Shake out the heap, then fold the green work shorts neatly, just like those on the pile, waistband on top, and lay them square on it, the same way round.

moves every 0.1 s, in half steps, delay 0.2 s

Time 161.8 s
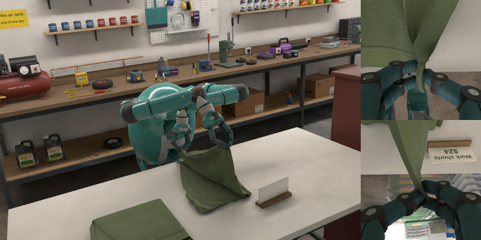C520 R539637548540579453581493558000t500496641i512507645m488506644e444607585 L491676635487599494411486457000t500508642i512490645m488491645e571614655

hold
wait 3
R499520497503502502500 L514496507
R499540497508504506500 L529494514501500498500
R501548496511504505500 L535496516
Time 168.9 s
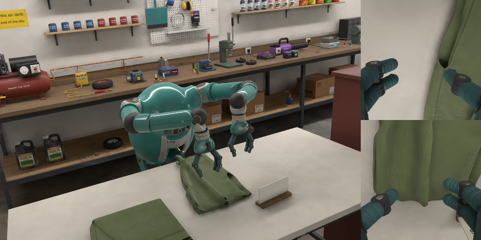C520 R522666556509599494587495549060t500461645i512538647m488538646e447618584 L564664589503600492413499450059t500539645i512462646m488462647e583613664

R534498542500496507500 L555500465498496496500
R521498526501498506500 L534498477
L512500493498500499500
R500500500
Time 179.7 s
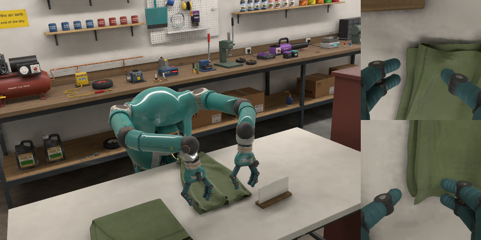C520 R507686530508600503590492543051t500466645i512534647m488533647e440630568 L556685552493599492408491462052t500535646i512465647m488465647e570628631

R500522500 L500522500
R500518500 L500518500
R500516500 L500516500
R500510500
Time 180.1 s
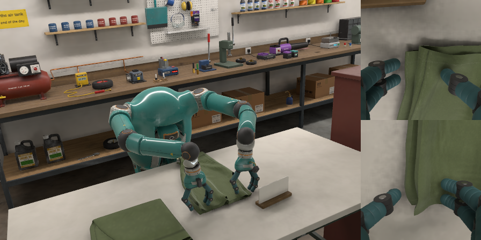C520 R507691530508600503590491543051t500465645i512534647m488534647e440632568 L556690552493599492408491462052t500535646i512466647m488466647e570630631

hold
hold
Ri500501500 Lm500500501
Rm500501500
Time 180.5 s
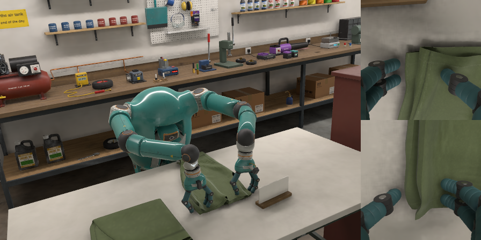C520 R507692530508600503590491543051t500465645i512534646m488534647e440633568 L556691552494600493408492462052t500535646i512466647m488466646e570630631

Rt500503500i500498500m500498500 L498508499501500503500t500497500i500502500m500501501
R502504501t500510498i500493499m500492499 L497506501t500489498i500508499m500507500
R502504501501500498500t500517496i500487498m500486497 L497504501499500504500t500481495i500514497m500514498
R502502501t500527491i500478495m500478494 L496506499t500472490i500522494m500523495
R500502500501500498500t500528488i500475492m500475492 L497504498t500474490i500522494m500523494
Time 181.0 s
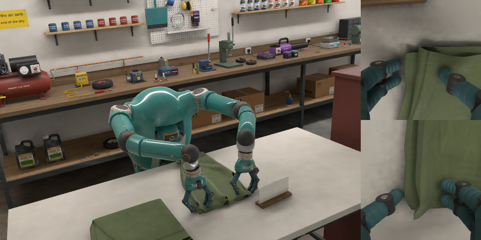C520 R508692530509600503590490543037t500474644i512528646m488528646e440633568 L556691553493599493408491462036t500525644i512472646m488471646e570630631

R502502501t500519493i500481495m500482495 L497500498499500502500t500483494i500517496m500517496
R503500499t500506500i500491499m500491499 L498498499498500503500t500495500i500508499m500508499
R503500499501500498500t500498504i500497501m500497501 L498500499t500502504i500502502m500501502
Rt500497503i500498501m500498501 L498502499t500503503i500500501m500500501
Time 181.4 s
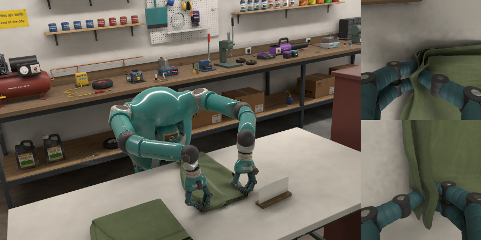C520 R508692530510599504590489543000t500494638i512512643m488512642e440633568 L555691552491599492408489462000t500506638i512489642m488490642e570631631

R502504501501500498500t500493504i500503502m500503502 L497502498499500502500t500508504i500496502m500496502
Rt500490505i500506503m500506503 L497502498t500510505i500494503m500494503
R503502502501500498500t500490505i500507503m500507503 L498502499499500502500t500510504i500493503m500493503
Rt500497502i500503502m500502502 L497500498t500503502i500499501m500498501
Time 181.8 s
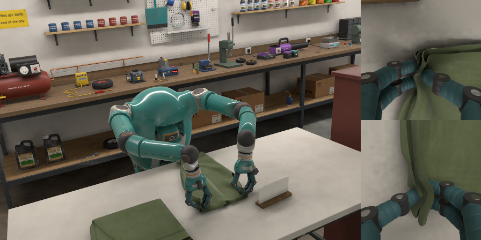C520 R508693530511599504589488543008t500487643i512512644m488513644e439634568 L555692552490599491408487462009t500512643i512486645m488486645e570631631

R504504501499500497500t500507498i500496499m500496499 L498502499499500502500t500494498i500505498m500504499
R504504501t500517493i500488496m500487496 L498504499t500484494i500512496m500511497
R503504502501500498500t500526487i500481492m500480492 L497504498499500502500t500476488i500519492m500518493
R504504501t500524486i500481491m500480491 Lt500477486i500519491m500519491
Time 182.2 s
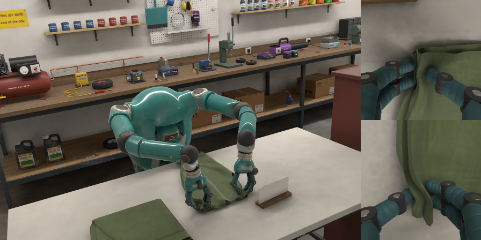C520 R509692531513599505589486543005t500489643i512511644m488512645e439634568 L554692552489599491408486462005t500510643i512488645m488488645e570631631

R503504499501500498500i500481492m500482492 L496502499499500502500t500479488i500518492m500518492
R503504502t500520488 L496502499
R503504502501500498500m500483492 L497502498499500502500
Li500519491m500518492
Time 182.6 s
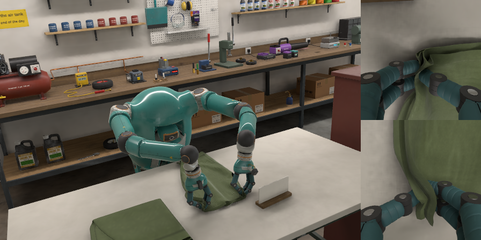C520 R510692531514599505589485543000t500494641i512508644m488508644e439634568 L553692552488599490409485462000t500506641i512490644m488491644e571632631

R502506501t500521488i500481491m500483491
hold
hold
Lt500479487
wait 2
R501492503492500497500e480488494 L499490502494500498500
R499478504487500494500 L497476505489500495500
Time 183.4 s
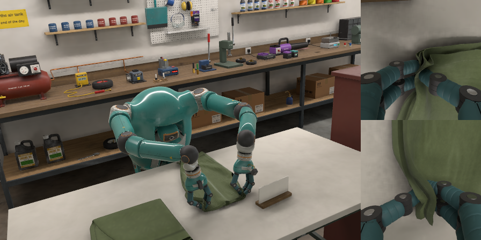C520 R510692531515599506589484543000t500494642i512508644m488508644e439634568 L553692551487599489409484463000t500506642i512490645m488491644e571632631

R497470508484500492500m500482491 L494468508486500493500m500518491
R496468509484500492500 L493468510486500493500i500519491
R495468511486500493500 L495470511487500494500
R495468511486500493500 L497470512487500494500
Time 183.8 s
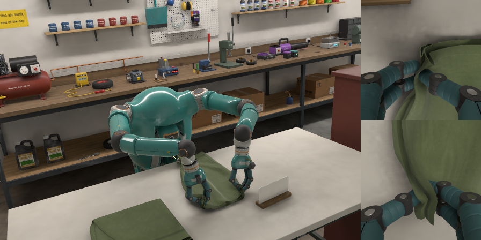C520 R510687532520598495588485545000t500494642i512508645m488508644e430631566 L552686553492598480408485464000t500506642i512491645m488492644e577628637

R494468513482500491500 L494470516486500493500m500518491
R490468515479500491500 L491470518482498491500
R489468519479500491500 L491470521481498489500
R490468522479500491500 L490470522479500491500
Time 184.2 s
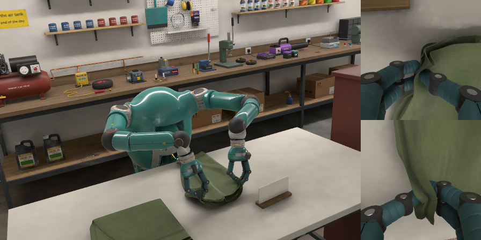C520 R508680535526595482587485547000t500494642i512508645m488508644e421627565 L551679556498595468407487465000t500506642i512491645m488492644e583624642

R488470525479500491500 L488470525481500492500
R485470526479500491500i500480490e464476503 L487470527482498491500
R486468529479502491500e469478503 L487470530481498489500
R486470529481502492500e469486503 L487474530482498491500
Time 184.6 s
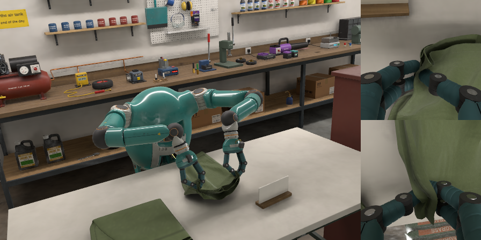C520 R506673540532589467586487549000t500494641i512508645m488508644e413623565 L549672561505589454407488466000t500506642i512491645m488492644e588620649

R491482518489500495500 L492484519489500495500
L497494505497500498500
hold
R500502500
